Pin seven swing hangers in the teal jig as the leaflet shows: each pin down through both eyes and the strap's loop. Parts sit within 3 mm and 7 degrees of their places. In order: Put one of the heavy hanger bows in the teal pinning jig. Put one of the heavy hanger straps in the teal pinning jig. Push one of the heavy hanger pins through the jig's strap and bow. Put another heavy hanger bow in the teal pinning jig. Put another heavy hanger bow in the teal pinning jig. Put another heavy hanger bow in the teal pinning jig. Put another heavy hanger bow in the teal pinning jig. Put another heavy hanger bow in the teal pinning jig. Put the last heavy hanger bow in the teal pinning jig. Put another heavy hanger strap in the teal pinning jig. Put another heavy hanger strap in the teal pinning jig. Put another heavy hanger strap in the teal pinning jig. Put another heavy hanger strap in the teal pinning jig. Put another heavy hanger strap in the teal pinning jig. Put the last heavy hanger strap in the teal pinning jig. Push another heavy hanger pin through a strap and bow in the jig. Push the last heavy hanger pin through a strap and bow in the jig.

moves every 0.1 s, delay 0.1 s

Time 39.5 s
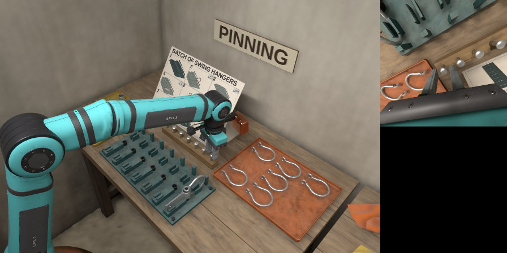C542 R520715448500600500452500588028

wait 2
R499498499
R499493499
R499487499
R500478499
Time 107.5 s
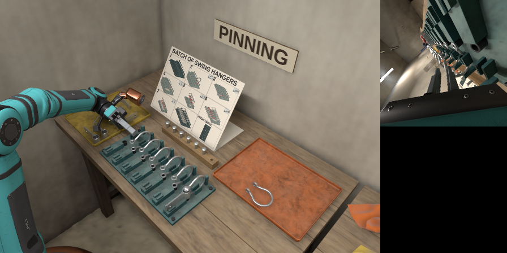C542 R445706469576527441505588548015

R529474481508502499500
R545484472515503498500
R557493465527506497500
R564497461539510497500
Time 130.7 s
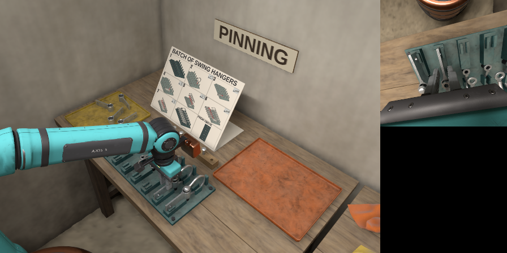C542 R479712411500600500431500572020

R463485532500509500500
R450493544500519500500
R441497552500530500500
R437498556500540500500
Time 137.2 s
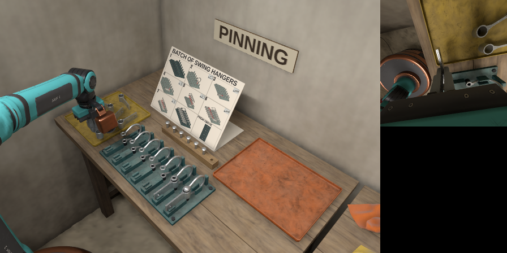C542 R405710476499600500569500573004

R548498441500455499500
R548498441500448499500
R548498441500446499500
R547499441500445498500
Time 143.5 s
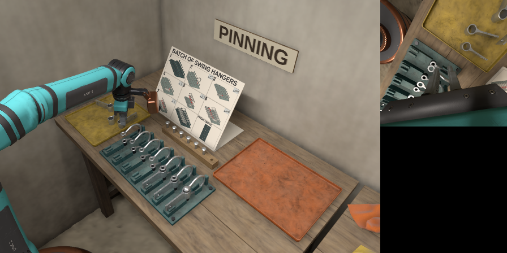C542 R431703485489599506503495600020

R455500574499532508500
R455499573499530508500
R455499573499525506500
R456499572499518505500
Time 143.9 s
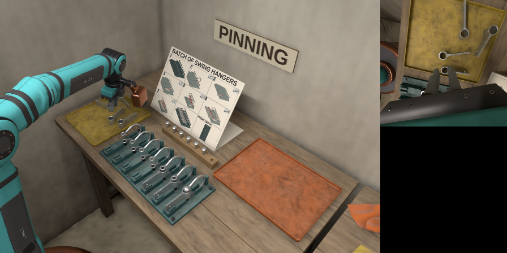C542 R419703506485598508533498594020

R458500569500511503500
R462503562
R471513547
R481523532
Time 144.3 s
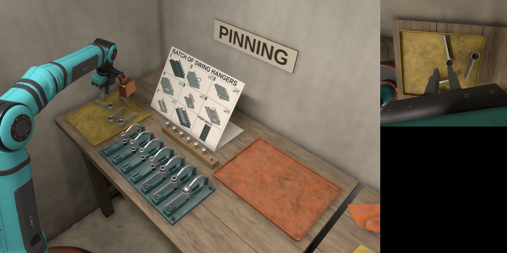C542 R403704530482598509549500587020

R490529517
R495528507
R498521501
R499514499
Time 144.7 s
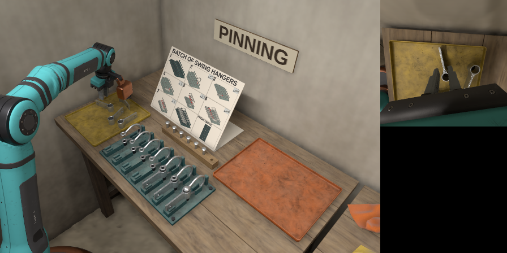C542 R400713537482598510549500587020

R500508499
R500504499
hold
hold
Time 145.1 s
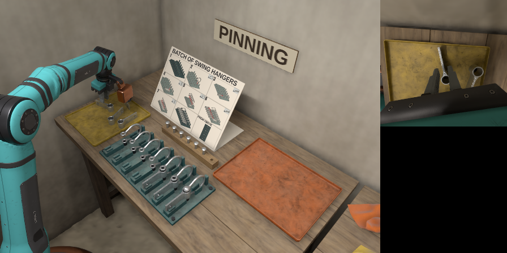C542 R400716537482598510549500587020

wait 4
R500498498
hold
hold
R499503499
R499509499
R497515500
R497519500
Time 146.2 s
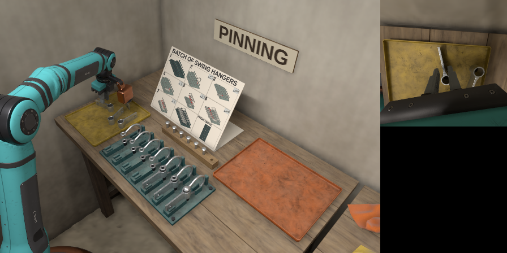C542 R400718536482598510549500587020

R496517500
R497512500
R498506500500500500500
hold
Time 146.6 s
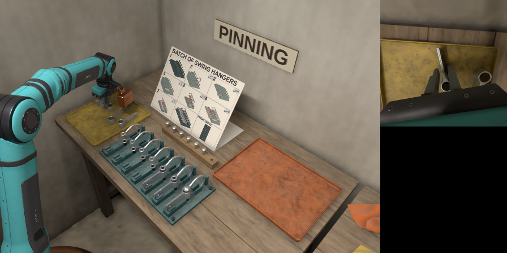C542 R399723537482598510549500587020

hold
R500499499500500500480
hold
hold
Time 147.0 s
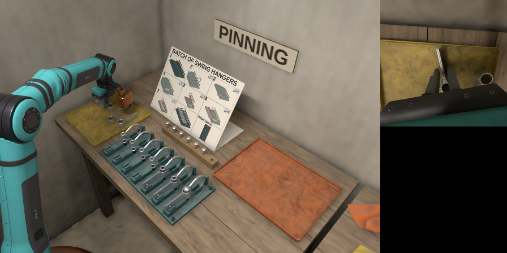C542 R399724537482598510549500587008

hold
R500495499
R500489499
R500479498
R501468496
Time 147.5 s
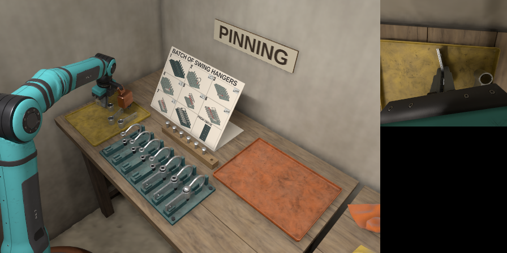C542 R399724537482598510549500587005

R503465494
R505471490
R506481490
hold
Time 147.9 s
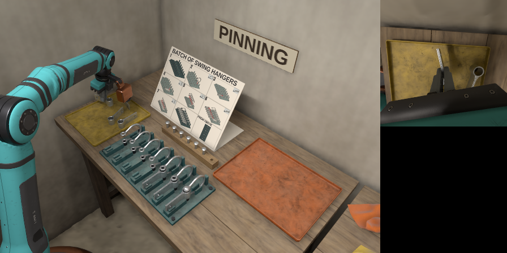C542 R399714536482598510549500587005

hold
hold
hold
R501492496
R503487492
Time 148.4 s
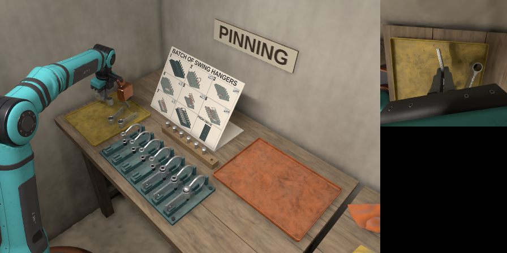C542 R401712534482598510549500587005

R508483480
R515482465
R523482449500497500500
R528482436500492499500
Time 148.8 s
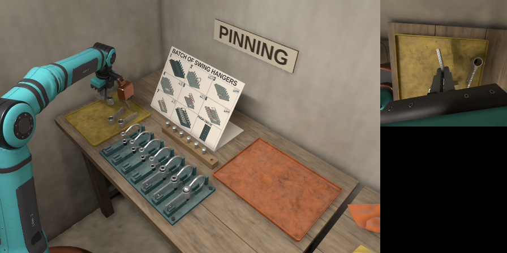C542 R403709529482598510549500587005

R531483429500483498500
R532484425499474497500
R533486423499468497500
R533488422499464497500
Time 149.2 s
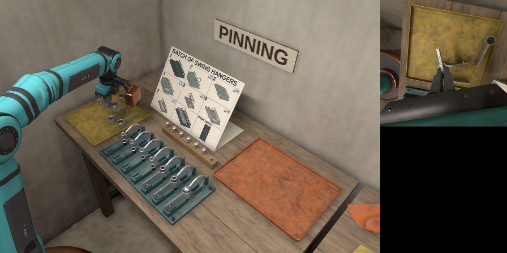C542 R413703508482598508535499594005

R532490421499462498500
R531492421499461499500
R531494421499461499500
R531496421499461500500
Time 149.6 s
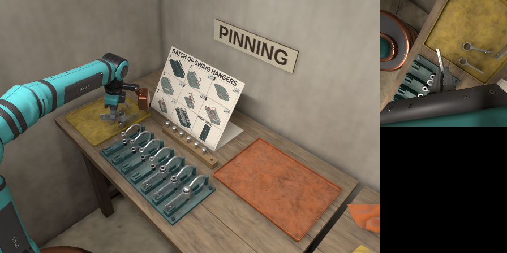C542 R423700484482598500495499600005

R531497421498461501500
R531498420498462501500
R531498420498466502500
R531499421499471502500
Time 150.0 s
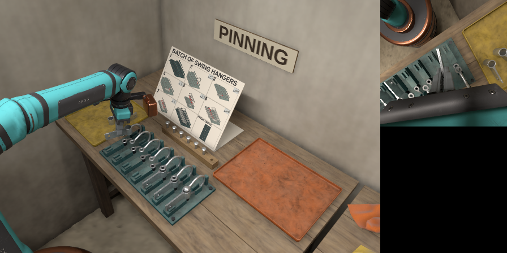C542 R434700459484598492454500589005

R530502425499480501500
R529507432499488501500
R526518447
R523528464
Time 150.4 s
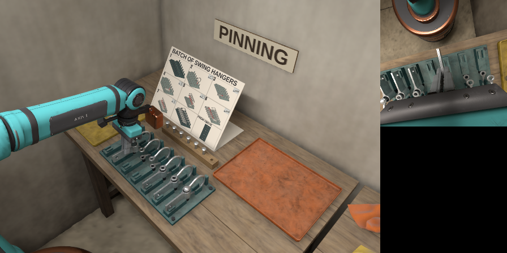C542 R444701435484598487432499574005

R517531481
R512528492
R507520498
R504513500
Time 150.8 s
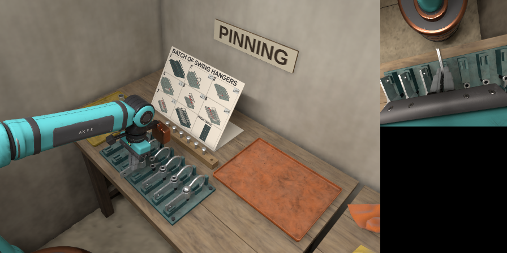C542 R450710426484598486431499572005

R502507501
R501503501
hold
hold
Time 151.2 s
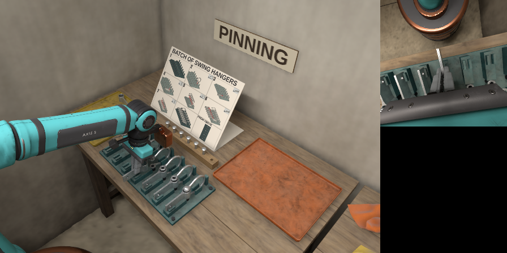C542 R451714426484598486431499572005

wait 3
R499499500
hold
hold
R499504500
R500508502500500499500
R504508505
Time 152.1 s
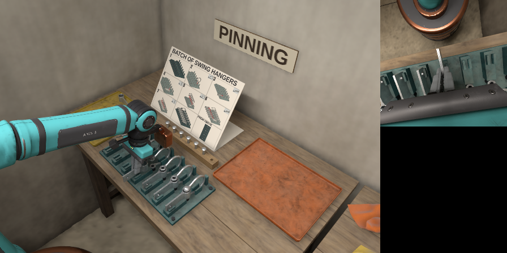C542 R451714427484598486431499572005

R508505508
R512502511
R514500513
R513499512
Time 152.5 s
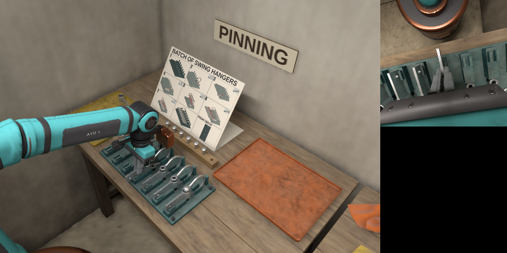C542 R453717429485598486431500572005

R511500510
R507500507
R504500504
hold
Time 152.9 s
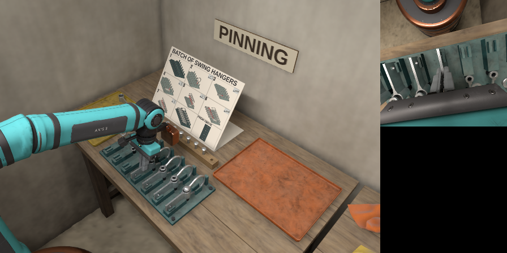C542 R457717433485598486431500572005

hold
hold
R500500499500501500515
hold
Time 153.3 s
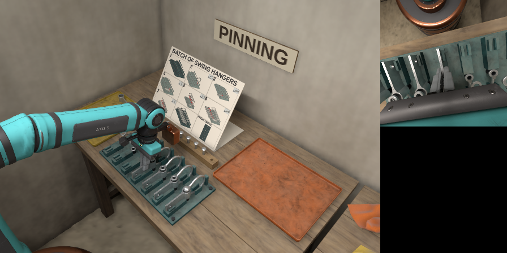C542 R458717433485598486431500572005

hold
hold
R499498500
R499493500
R499485500
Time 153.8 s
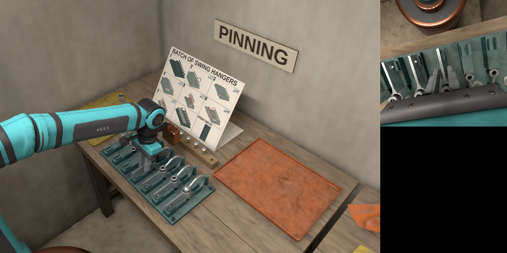C542 R458717433485598486432500573020

R498472503
R496461510500499500500
R492459524502497500500
R487465539503494501500
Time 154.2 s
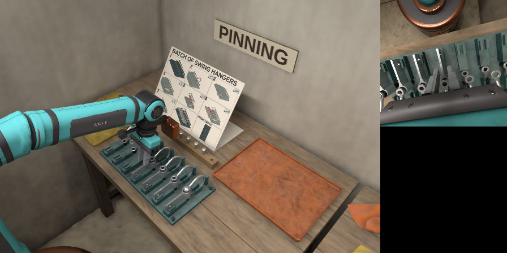C542 R457709435485598486431500573020

R482478556508485502500
R478488568512477503500
R476495575516469504500
R475498577519464504500
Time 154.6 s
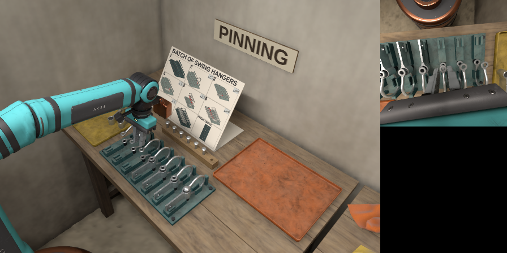C542 R452702453485599492420493559020

R474499579521461503500
R474499579522460501500
R474500579523460499500
R475501579523460498500
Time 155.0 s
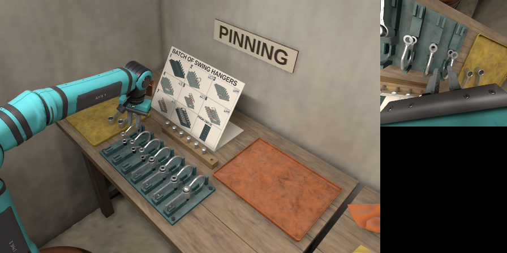C542 R443701478483598506403482517020

R475504579523460496500
R475506579523461495500
R475509578521464494500
R475511577519469494500
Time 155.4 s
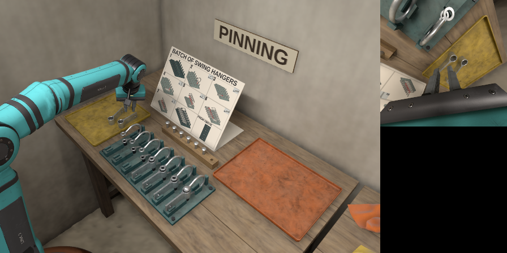C542 R435703504481596522405488470020

R476514577514478495500
R476517575510487497500
R478519568
R482519557503497499500
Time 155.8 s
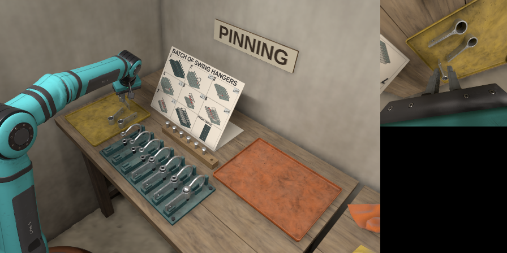C542 R427708528480593530415499447020

R487518540
R492517524
R496515511
R498511504
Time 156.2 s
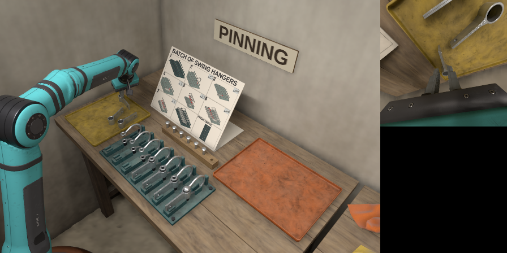C542 R423714542480593531416500446020

R499507501
R500503500
R500501499
hold
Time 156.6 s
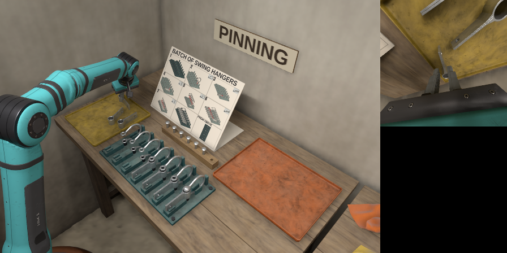C542 R423717542480593532416500446020

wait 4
R500498498
R500497498
hold
hold
hold
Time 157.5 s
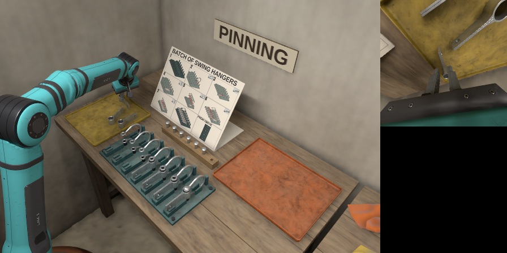C542 R423717542480593532416500446020

R498503500
R496508502
R494515504
R494518505
R495516505
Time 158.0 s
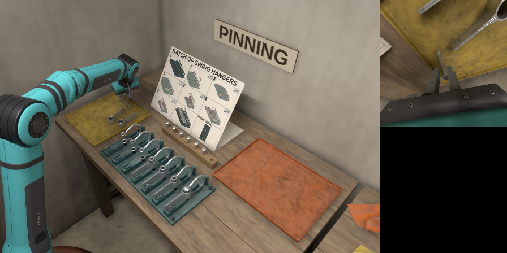C542 R422719543480593531416500446020

R496511504
R498506502
hold
hold
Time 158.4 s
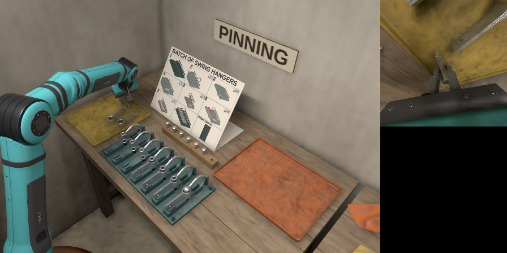C542 R421724545480593531416500446020

R500499499500500500480
hold
hold
hold
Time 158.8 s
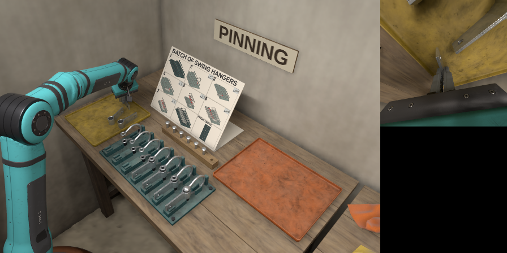C542 R421724545480593531416500446005

R499498498
R499492498
R499485498
R500473497
R501466495
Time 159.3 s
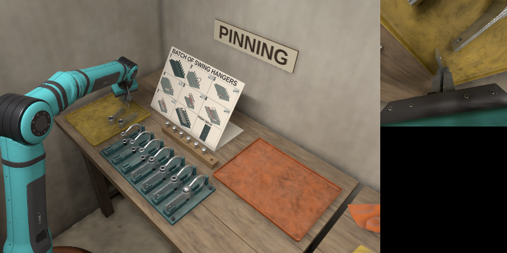C542 R421722545480593531416500446004

R503467492
R504475489
R503485490
hold
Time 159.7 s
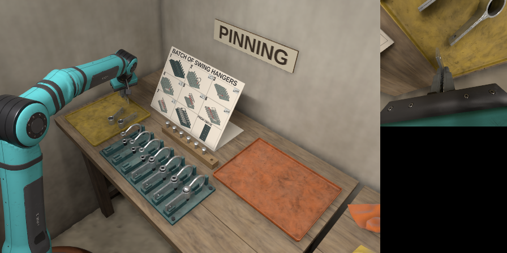C542 R422713542480593531416500446004

hold
hold
R500492496
R501486492
R503480479
